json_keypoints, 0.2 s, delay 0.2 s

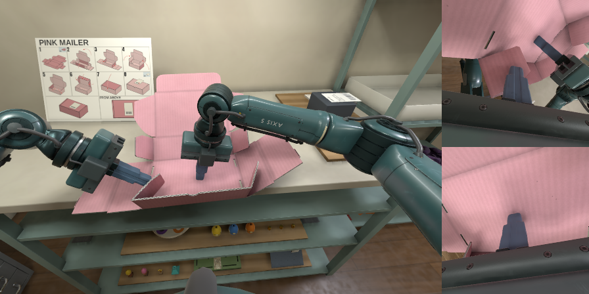R 453 18 875, 3 21 -98, 4 -98 -21, 0. L 396 135 930, 2 -74 -67, 38 -61 69, 0. Base. Camera 113 -7 1237, 78 -7 -62, -8 -100 0
{"right": {"points": [449.7, -7.3, 992.4, 452.9, 28.2, 877.4, 453.7, 8.7, 873.1]}, "left": {"points": [393.5, 223.8, 1010.4, 399.8, 128.4, 937.2, 392.2, 140.7, 923.3]}, "base": [0.0, 0.0, 0.000]}

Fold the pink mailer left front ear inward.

{"right": {"points": [451.9, -7.2, 981.6, 454.8, 27.4, 866.3, 455.7, 7.8, 862.2]}, "left": {"points": [393.8, 260.6, 1009.5, 400.2, 165.0, 936.7, 392.6, 177.1, 922.8]}, "base": [0.0, -0.1, 0.000]}
